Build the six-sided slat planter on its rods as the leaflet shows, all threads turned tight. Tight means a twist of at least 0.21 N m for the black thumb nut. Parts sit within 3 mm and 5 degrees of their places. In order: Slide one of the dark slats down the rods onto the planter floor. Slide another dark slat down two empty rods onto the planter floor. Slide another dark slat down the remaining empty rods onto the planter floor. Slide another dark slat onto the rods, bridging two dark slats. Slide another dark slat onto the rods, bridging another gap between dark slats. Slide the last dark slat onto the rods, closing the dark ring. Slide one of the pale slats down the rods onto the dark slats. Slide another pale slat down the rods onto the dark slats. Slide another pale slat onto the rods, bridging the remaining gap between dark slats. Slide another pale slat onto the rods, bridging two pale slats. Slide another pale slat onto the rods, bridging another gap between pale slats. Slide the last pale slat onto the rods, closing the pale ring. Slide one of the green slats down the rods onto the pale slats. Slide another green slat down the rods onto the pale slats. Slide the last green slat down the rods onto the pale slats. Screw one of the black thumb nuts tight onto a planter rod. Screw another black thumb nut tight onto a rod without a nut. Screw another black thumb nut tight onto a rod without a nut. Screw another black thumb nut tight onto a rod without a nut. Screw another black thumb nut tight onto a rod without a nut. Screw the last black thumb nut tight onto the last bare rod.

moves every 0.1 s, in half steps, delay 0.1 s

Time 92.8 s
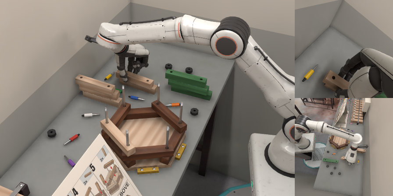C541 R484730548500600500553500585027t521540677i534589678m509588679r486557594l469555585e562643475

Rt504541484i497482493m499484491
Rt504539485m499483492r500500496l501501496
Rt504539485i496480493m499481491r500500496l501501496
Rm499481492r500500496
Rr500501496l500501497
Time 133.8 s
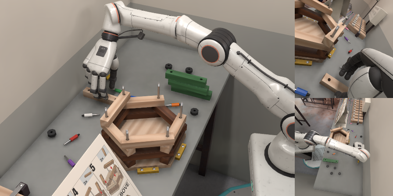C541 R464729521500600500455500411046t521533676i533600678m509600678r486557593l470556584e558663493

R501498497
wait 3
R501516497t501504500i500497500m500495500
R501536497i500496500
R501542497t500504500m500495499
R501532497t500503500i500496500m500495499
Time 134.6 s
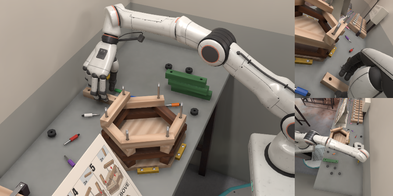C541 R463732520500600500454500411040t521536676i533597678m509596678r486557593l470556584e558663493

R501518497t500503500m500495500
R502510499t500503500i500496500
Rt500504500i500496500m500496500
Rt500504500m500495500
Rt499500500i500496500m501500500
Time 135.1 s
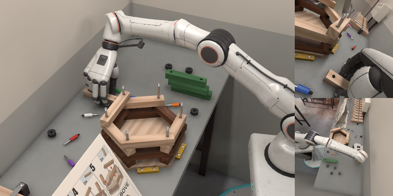C541 R463738520500600500455500411029t522540676i533592678m509590678r486557593l470556584e557664493

Rt500499500i500496500m500501500
hold
Rt501515496i499496498m499492497r500501499l500500499
R504496499t503530490i498490496m499485494r500500496l500500496
R503478497t504541485i497484494m499481492l501500496
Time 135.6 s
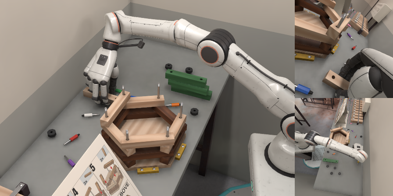C541 R463738520500600500455500411027t521540676i533588678m509589678r486557593l470556584e557664493

R503454497t504538486i498483494r500500496l501501496
R507420495i498482494r500500496l501501496
R516396490m500481492r500500496
R531382480r499501496l500501497
R544386469t503536486r499501496l500501497
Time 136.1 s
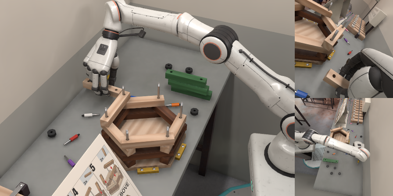C541 R465723519500600500455500411024t522544676i533589677m509589678r487557587l470557578e560659492

R560394459
R569410451r500501497l500501497
R578426446
R583438442497502499500r500502498l500501498
R587452440497508499500
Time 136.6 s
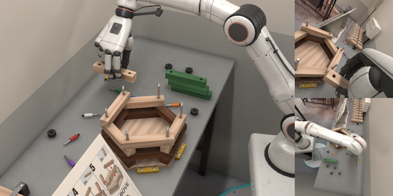C541 R480697508499600500454500411023t522544676i534589677m510589678r486558582l469559573e576635481

R586464443497516499500
R586474443497520499500r499502499
R589482440498524501500
R587490440498528501500
R588498442496532501500
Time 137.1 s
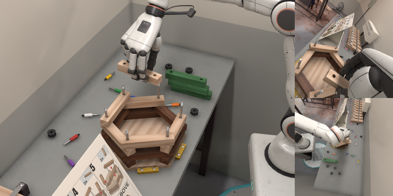C541 R503689492498600500442498419023t522544676i534589677m510589678r486560580l469559573e602617463

R586506443496534501500
R579514448499534503500
R556520462501526502500
R536524476498518501500
R514516491
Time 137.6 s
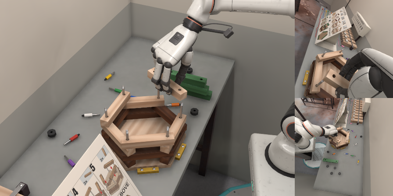C541 R523692478495600500420496440023t522544676i534589677m510589678r485561580l469559573e631613442

hold
hold
hold
hold
hold
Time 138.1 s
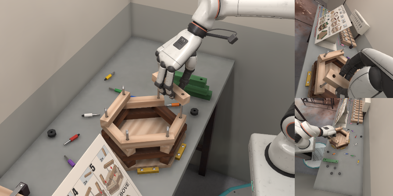C541 R525694477495600499418495442023t522544676i534589677m510589678r485561580l469559573e633614440

R501500502
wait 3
R501502502501500502500
R503506503502502506500t504536487m498480491r500501499
R504508501
R504510499
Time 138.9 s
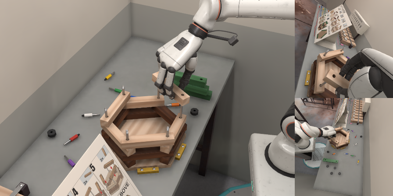C541 R525695478493600499418494443023t522544676i534589677m509588678r486561580l469559572e633614440

R500510500501500502500
R500510500
R503510501
R503510501
R503512501
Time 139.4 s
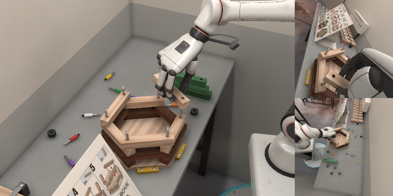C541 R525698478492600500418493443023t522544676i534589677m508588677r486561580l469559572e634614440

R500514500
R500498500
hold
hold
hold
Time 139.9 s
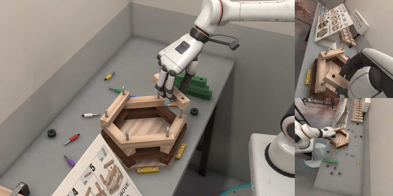C541 R525698478492600500418493443023t522543676i533588677m508588677r486561580l469559572e634614439

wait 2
R503488501
R503478501t502536486
R500482500
hold
R500498500
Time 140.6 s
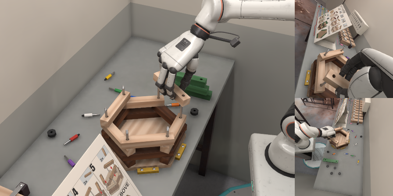C541 R526695478492600500418493443023t522543676i533588677m508588677r486561580l469559572e634614439

hold
hold
R500500500499498496500
R498502501498496494500
R498506501
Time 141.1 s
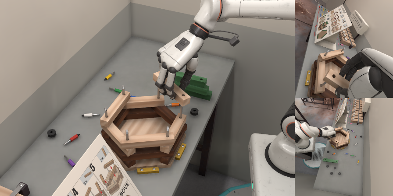C541 R525695478494600499419494442023t522543676i533588677m508588677r486561580l469559572e634614440

R500508500
R502510499
R502510499
R502510499
R502510499
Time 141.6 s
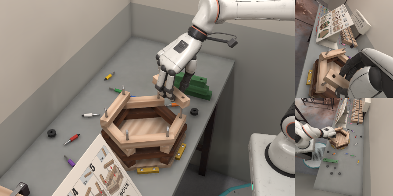C541 R525698477494600499419495442023t522543676i533588677m508588677r486561580l469559572e632613441

R502512499
R501512502
R501510502
hold
hold
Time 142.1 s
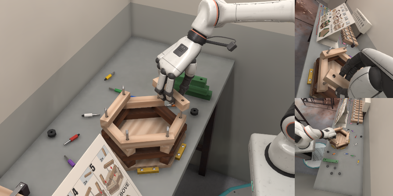C541 R525701477494600499419495442023t522544676i533588677m508588677r486561580l469559572e631613441

hold
R500522500502500493500
R498546501502500489500
R498560501
R500554500
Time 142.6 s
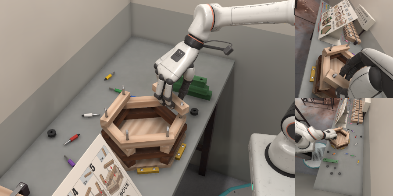C541 R525707478500600499419499442023t522544676i533588677m508588677r486561580l469559572e629613443

R502532499
R500510500
hold
hold
R502502499t501527491i498487496m500485494
Rt500509498i499495499m500495498
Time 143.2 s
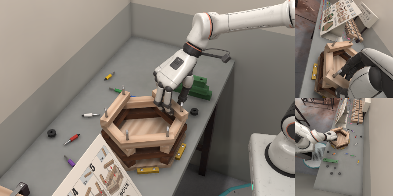C541 R525713477499600500419499442023t522543676i533588677m508588677r486561580l469559572e627613445

Rt500499500i500501500m500501500
R500500500t500499500i500501500
R500498500t500499500i500502500m500502500
R500492500t500499500i500502500m500502500
R501480502t500495500i500506500m500506500r500499502l500499502
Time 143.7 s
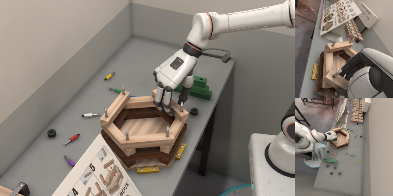C541 R525713477499600500419499442029t522540676i533591678m509591678r486561580l469559572e627613445

R502466506500498500500t500491500i500509500m500509500r500500505
R511448524501484497500t500493500i500507500m500507500r500499506l501497507
R520440548504468494500t500497500r500495506l501499504
R531454578505456492500r500496506l502497505
R539478601507448489500r500499506l501498504
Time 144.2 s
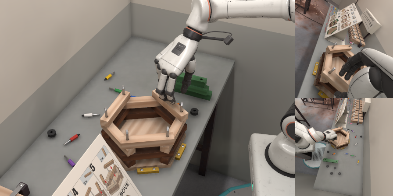C541 R528701484501600502429502430045t522533676i533599678m509599678r486557587l469557578e625613446

R545500616507450489500r500501505l501498504
R546516615505460492500r500500503
R549528616506472493500r500500502l500501502
R547536611504486494500
R544544603l500501502
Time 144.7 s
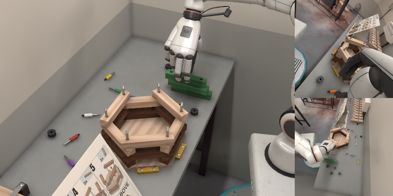C541 R540703514503600508459509409045t522533676i533599678m509599678r486557593l470555583e611615462

R537550591
R527546562
R517538534
R507522512
R503506501502498499500
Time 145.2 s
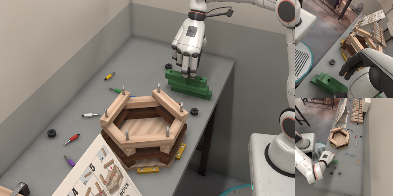C541 R547714532505600508459509409045t522533676i533599678m509599678r486557594l469555585e606619475

hold
hold
R499520498t500502500i500499500m500498500
R499538498t500505500i500496500m500495500
R501542497
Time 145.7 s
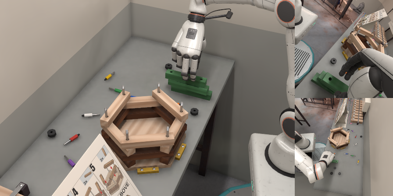C541 R547717532505600509460510409043t522534676i533599678m509598678r486557594l469555585e605619476

R502530499t499504500i500496500m500495500
R502520499t499503500i500496500m500495500
R502510499t500503500i500496500m500495500
Rt500504500i500496500m500495500
Rt500504500i500496500m500495500
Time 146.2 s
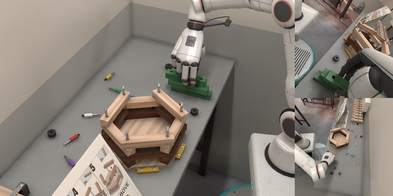C541 R547724532505599509460510409030t521540676i533592678m509590678r486557594l469555585e604620478

R499498498t500499500i500496500m500501500
Ri500496500
Rt501508498i500498499m500495498l501500499
Rt502524494i499492498m500488496r500500497l501501497
R502496499t504537487i498486495m499482493r500500496l501501496
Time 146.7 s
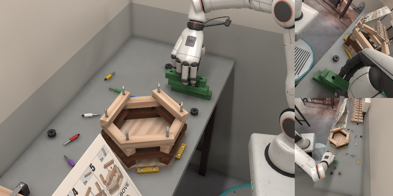C541 R547724532505599509460510409027t521541676i534589678m509589678r486557594l470555584e604620478

R501478497t504539486i497483494m499481492r500500496l501501496
R498454494502502499500i497481493m499480491r500500496l501501496
R486424480502504499500r500500496
R470404460500506500500r500501496l500501497
R451406435498510501500r500501496l500501497
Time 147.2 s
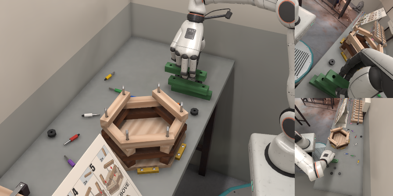C541 R545712529505599509458511410024t522543676i534589678m509588678r486557587l470557578e606619474

R436418417498514501500
R429438405499516503500r499501496l500501497
R424448396497518503500
R421462395497518503500r499501497l500501497
R418470394498520505500
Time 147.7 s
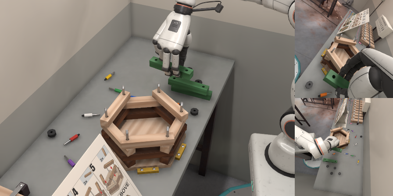C541 R527694506506600508446510416024t522543676i534589678m509588678r486559581l469559574e610615462

R418476392498520505500r500502498
R420480393498518505500
R417486390498520507500
R417492390498520507500
R416496388498520507500
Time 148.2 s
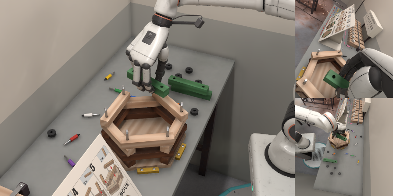C541 R505689477506600506432509428024t522543676i534589678m509588678r486560580l469559572e611614454

R418502392498520507500
R421510395496520508500
R430518408496518508500
R447522432498514507500
R470522460500510506500
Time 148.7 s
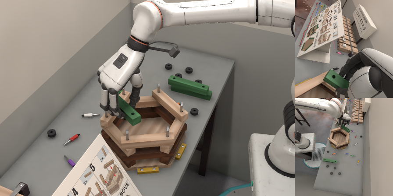C541 R484691450505600504420507440024t522543676i534589678m509588678r486560580l469559572e605615451

R487514483
hold
hold
R503500503499500503500
hold
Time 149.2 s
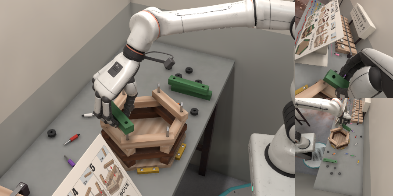C541 R481694446503600504418505443024t522543676i534589678m509588678r486560580l469559572e603615451

hold
hold
R504500501499498503500
R507504502498496505500
R505506502499496504500
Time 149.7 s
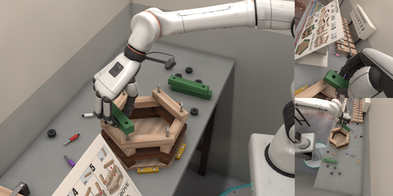C541 R481694446502600504418503442024t522543676i534589678m509588678r486560580l469559572e604615451

R503508501
R503510501
R504512501
R504510501t502537486m499480491r500501499
R503508501
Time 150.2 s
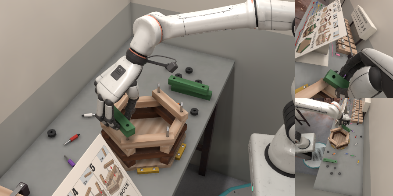C541 R481697446500600504419502441024t522543676i534589678m509588678r486560580l469559572e605615451

R503510501
R503512501
R503510501
R503508501499500498500
R500510500501500497500
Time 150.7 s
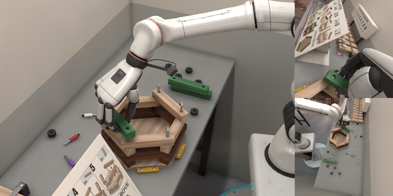C541 R481700446501600503419503441024t522544676i534589678m509588678r486561579l469559572e604615451

R500510500501500496500
R500508500501500496500
R501508502
R501510502
R500510500499500498500
